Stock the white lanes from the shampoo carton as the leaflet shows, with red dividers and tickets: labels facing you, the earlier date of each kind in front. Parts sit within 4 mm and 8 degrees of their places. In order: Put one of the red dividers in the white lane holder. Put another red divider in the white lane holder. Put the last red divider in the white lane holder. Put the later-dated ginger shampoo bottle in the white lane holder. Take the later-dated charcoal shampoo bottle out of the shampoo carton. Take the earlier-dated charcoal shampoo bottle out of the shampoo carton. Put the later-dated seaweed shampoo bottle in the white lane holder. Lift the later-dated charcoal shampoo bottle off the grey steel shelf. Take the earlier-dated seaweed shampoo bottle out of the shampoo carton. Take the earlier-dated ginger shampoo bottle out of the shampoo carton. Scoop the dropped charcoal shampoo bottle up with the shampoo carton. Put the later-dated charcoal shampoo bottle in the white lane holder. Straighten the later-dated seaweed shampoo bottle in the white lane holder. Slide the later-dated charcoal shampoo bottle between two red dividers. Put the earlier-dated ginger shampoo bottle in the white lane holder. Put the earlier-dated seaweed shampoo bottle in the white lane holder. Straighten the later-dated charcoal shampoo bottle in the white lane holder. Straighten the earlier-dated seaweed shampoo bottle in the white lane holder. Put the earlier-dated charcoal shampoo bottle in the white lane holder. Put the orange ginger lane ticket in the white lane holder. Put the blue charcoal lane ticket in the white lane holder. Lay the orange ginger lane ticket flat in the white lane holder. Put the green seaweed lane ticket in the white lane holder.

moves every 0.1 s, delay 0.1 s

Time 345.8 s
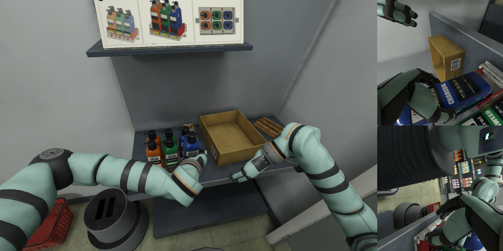C542 R542609313473589536420500440040t513513605i518566605m504566605e607606264 L503612332461557572412499453051t512491605i518429605m503427605e425573293 E489538

hold
hold
hold
hold
L499498499
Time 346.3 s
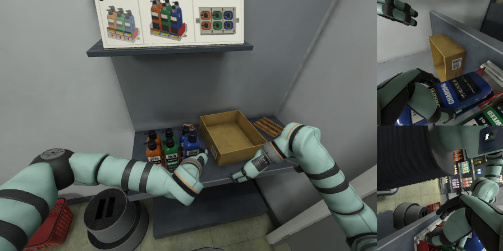C542 R542609313473589536420500440040t513513605i518566605m504566605e607606264 L503611332462557573411499454051t512491605i518429605m503427605e426573293 E489538

hold
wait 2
L497499506499500498500
L495502515498499497500e496493501
L494507519498499497500e497494501
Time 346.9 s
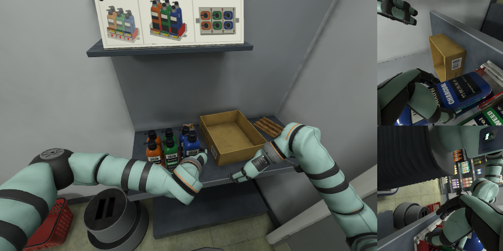C542 R542609313473589536420500440040t513513605i518566605m504566605e607606264 L502612333462558572411500454051t512491605i518429605m503427605e425572293 E489538

L495511520e498498500
L496516516500500499500e501504499
L498520510e503508498
L499518505
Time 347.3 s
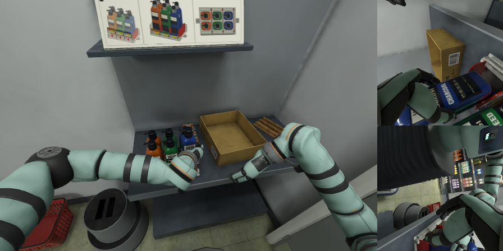C542 R542609313473589536420500440040t513513605i518566605m504566605e607606264 L500618342463561570412502453051t512491604i518429605m503427605e425572293 E489538

L499513502
L499510500
L499509498
L499508498
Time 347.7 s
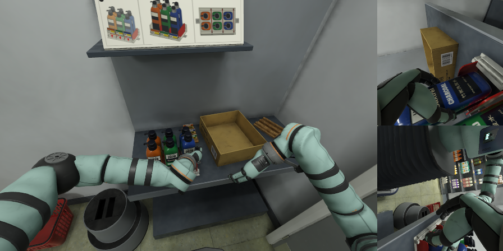C542 R542609313473589536420500440040t513513605i518566605m504566605e607606264 L500626344463561571412502453051t512491604i518429605m503427605e426576292 E489538

L500507499
hold
L499499498
hold
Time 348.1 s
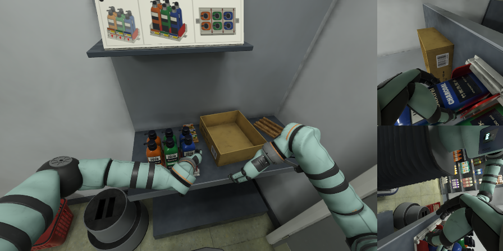C542 R542609313473589536420500440040t513513605i518566605m504566605e607606264 L500630344463561571412502453051t512491604i518429605m503427605e427578291 E489538

hold
L499495499
L499493499
L499494498
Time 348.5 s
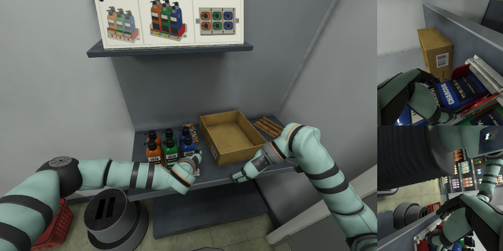C542 R542609313473589536420500440040t513513605i518566605m504566605e607606264 L500629344463561571412502453051t512491604i518429605m503427605e427578291 E489538

L498497497
hold
L499499497
L500500498
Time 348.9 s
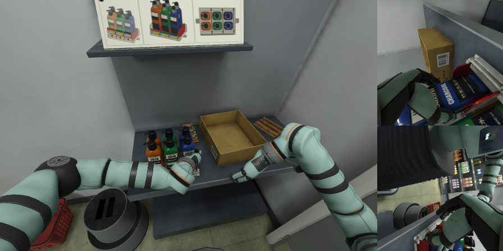C542 R542609313473589536420500440040t513513605i518566605m504566605e607606264 L500629344463561571412502453051t512491604i518429605m503427605e426578291 E489538

L500500498
hold
hold
hold
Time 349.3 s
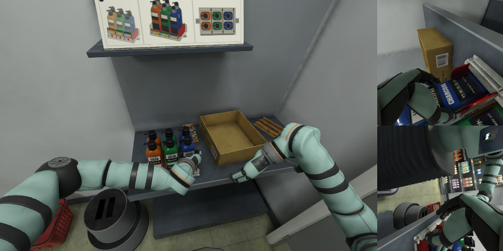C542 R542609313473589536420500440040t513513605i518566605m504566605e607606264 L500630344463561571412502453051t512491604i518429605m503427605e426578291 E489538

L499498499t501478497i500516499m501509499
Lt501500500i500501500m500501500
Lt500501500i500499500m500499500
hold
Lt500492500i499503500m500502500
Lt501475497i499515499m500509499
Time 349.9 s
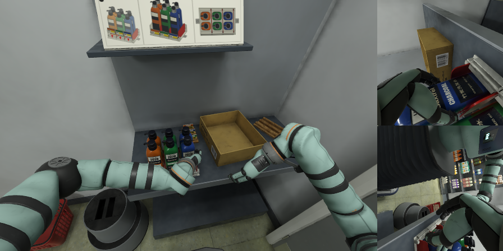C542 R542609313473589536420500440040t513513605i518566605m504566605e607606264 L500630344463561571412502453057t513495604i518426605m503425606e426578291 E489538

Lt503460490i499525496m500515497
Lt501481498i500513499m500507499
Lt500503500i500499500m500499500
L500498498t500504500i500498500m500498500
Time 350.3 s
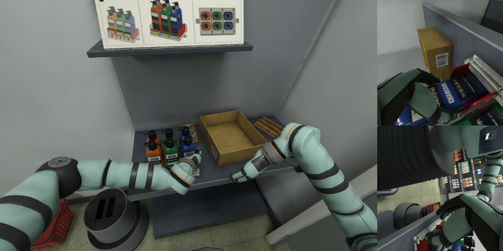C542 R542609313473589536420500440040t513513605i518566605m504566605e607606264 L500630344463561571412502453053t513492605i518427605m503426605e426578291 E489538

Lt500504500i500497500m500498500
hold
Lm500499500
hold
hold
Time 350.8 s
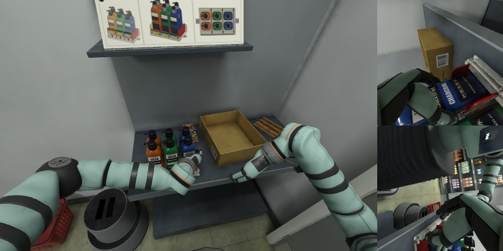C542 R542609313473589536420500440040t513513605i518566605m504566605e607606264 L500630344463561571412502453060t513496605i518424605m503423605e426578291 E489538

L499498498
Lm500502500
L501498495
L503497491t500501500
L507494484t500502500i500499500m500499500e504501501
L512491475m500499500e507503500
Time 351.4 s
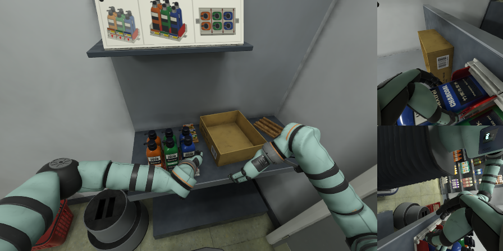C542 R542609313473589536420500440040t513513605i518566605m504566605e607606264 L501629341463561571412502453060t513496605i518424605m503424605e426579291 E489538

L513483476t500502500i500499500e507502501
L511471485500500500500e506492504
L508458495
L506447503
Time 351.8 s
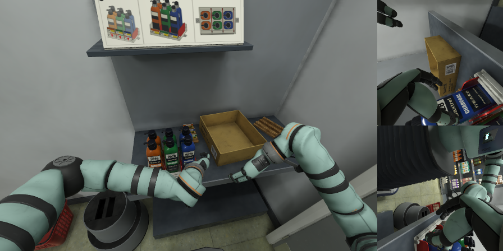C542 R542609313473589536420500440040t513513605i518566605m504566605e607606264 L507619334464561571412502453063t513498605i518423605m503423605e429578292 E489538

L505443506
L505443505e505469509
L505451503i499499500e505471507
L504464502e504479504
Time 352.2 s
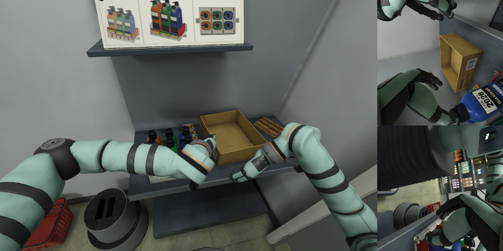C542 R542609313473589536420500440040t513513605i518566605m504566605e607606264 L509595336464561570412502453063t513498605i518423605m503423605e431566295 E489538

L502477501
hold
hold
hold
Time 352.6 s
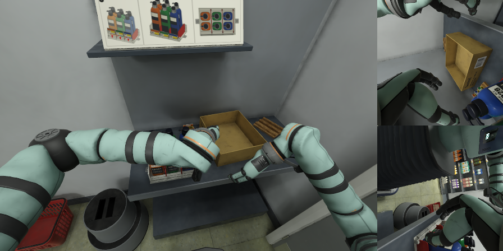C542 R542609313473589536420500440040t513513605i518566605m504566605e607606264 L510588337463561571412502453063t513498605i517422605m503423605e432561296 E489538

B504502500
B514509500
B525518500
L493500504 B531523500
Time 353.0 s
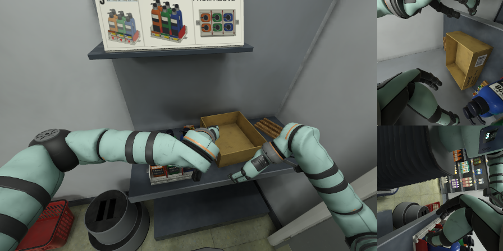C541 R541609314473589537420500440040t513513605i518566605m504566605e606606265 L509588338463560571412501453063t513498605i517422605m503423605e430561297 E489538

B530521500
B522515500
hold
L510495490
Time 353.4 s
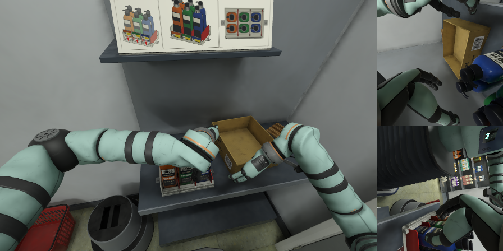C542 R543609312474590536420501440040t513513605i518566605m504566605e611606261 L511589336464562570412502453063t513498605i517422605m503423605e436560293 E489538

hold
hold
hold
hold
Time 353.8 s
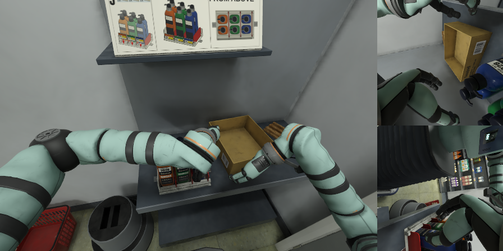C541 R541609313473589537420500440040t513513605i518566605m504566605e605606266 L510588337463560571412501453063t513498605i517422605m503423605e430561298 E489538

hold
hold
hold
hold
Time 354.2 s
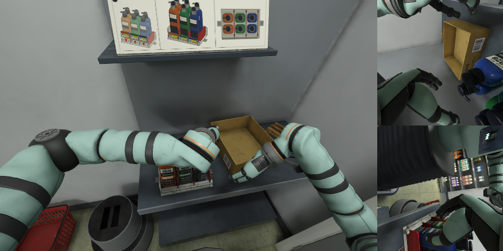C542 R542609312473589536420500440040t513513605i518566605m504566605e608606263 L510588337464561571412502453063t513498605i517422605m503423605e432561296 E489538

R497499506497504502500t500504500i500496500m500496500
R493501517494508504500t500510500i500490500m500490500
R490502526490512507500t500503500i500498500m500499500
R489503533485515509500t500508498i500495499m500497499e482507517
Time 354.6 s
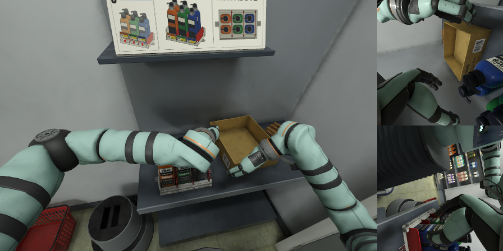C542 R540610318472590532415493447029t513518605i518560606m504560606e605607266 L510588337463561571412502453063t513498605i517422605m503423605e432561297 E489538

R489504538482516510500t500503500i500496500m500496500e479505522
R488504540480517510500t500504500m500495500e479502524
R488504540478517509500i500497500m500495500e480499526
R487504539477517508500t500505499i500497499m500498499e480497526
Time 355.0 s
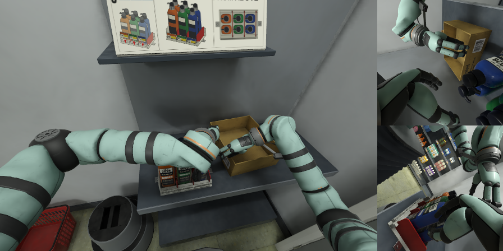C542 R535612334464592513409468475021t513522604i518556605m504557605e597608275 L510588337463561571412502453063t513498605i517422605m503423605e432561296 E489538

R486505539477518506500t500501500i500499500m500499500e480495526
R486505539478518504500t500503499i500497499m500499499e480493526
R487506540478520501500t500508498i500494499m500497500e479491525
R486507540479521499500t500501500i500499500m500499500
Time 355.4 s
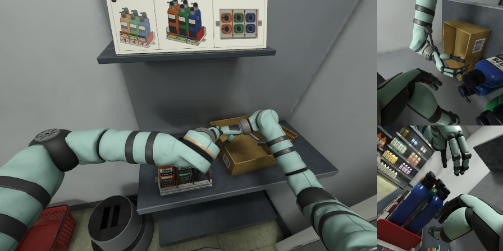C542 R529615351457590490410458513016t513526604i518553605m504555605e589606287 L510588337463561571412502453063t513498605i517422605m503423605e432560296 E489538

R486507539482523497500t500505499i500497500m500498500
R486509538484525495500t500495501i500504501m500501500
R486510537487526493500
R486510536490527491500
